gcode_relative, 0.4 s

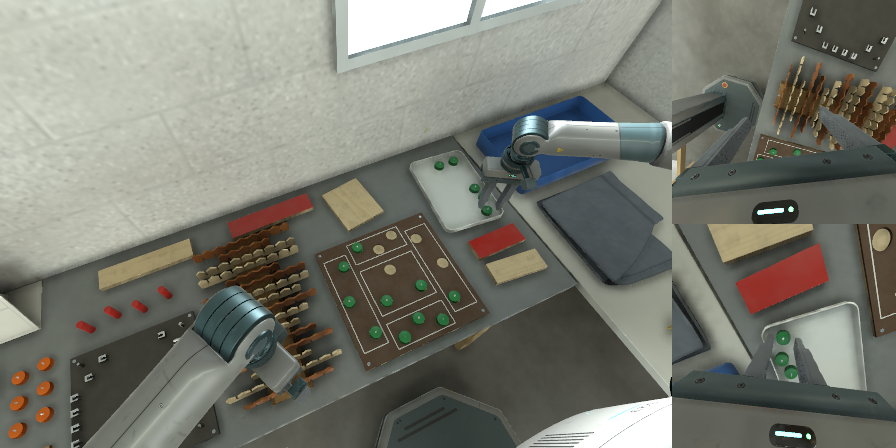R 610 -327 43, 0 1 -100, 52 85 0, 37. L 404 360 218, 0 0 -100, 90 43 0, 128. Base. Camera 245 292 880, 50 -19 -85, -41 -91 -3

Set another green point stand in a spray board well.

T1 G91 G1 X-0.5 Y-0.6 Z-9.9
